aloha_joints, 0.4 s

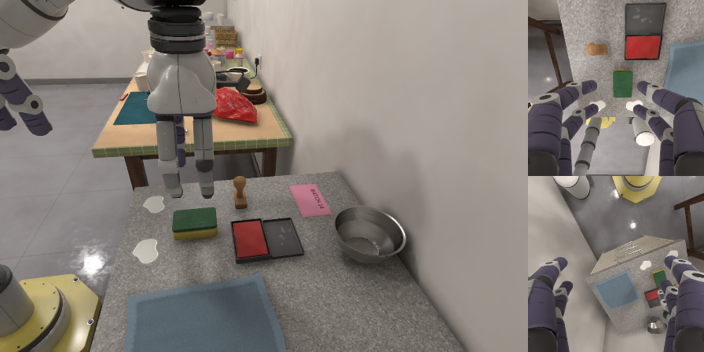R joints 128 26 -106 80 -57 97 138, 716 -206 1175, 0 0 -100, -6 100 0, 202, tips 30 -117 235, 29 116 235, -29 116 235, -29 -116 235. L joints 116 3 -121 50 -51 87 -27, 869 79 1012, -2 0 -100, 41 -91 -1, 84, tips 29 57 235, 29 -53 235, -29 -53 235, -29 53 235. Torso joints 533. Camera 1126 -366 1352, -19 80 -57, 97 26 4
[2.027, 0.054, -2.115, 0.881, -0.891, 1.518, -0.472, 0.42, 0.029, 0.057, 0.235, 0.029, -0.053, 0.235, -0.029, -0.053, 0.235, -0.029, 0.053, 0.235, 2.232, 0.456, -1.857, 1.400, -1.001, 1.701, 2.403, 1.00, 0.030, -0.117, 0.235, 0.029, 0.116, 0.235, -0.029, 0.116, 0.235, -0.029, -0.116, 0.235, 0.533]

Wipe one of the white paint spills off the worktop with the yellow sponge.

[1.998, 0.020, -2.119, 0.858, -0.906, 1.486, -0.438, 0.29, 0.029, 0.041, 0.232, 0.029, -0.035, 0.232, -0.029, -0.035, 0.232, -0.029, 0.035, 0.232, 2.232, 0.458, -1.857, 1.402, -1.001, 1.699, 2.403, 1.00, 0.030, -0.117, 0.235, 0.029, 0.116, 0.235, -0.029, 0.116, 0.235, -0.029, -0.116, 0.235, 0.533]
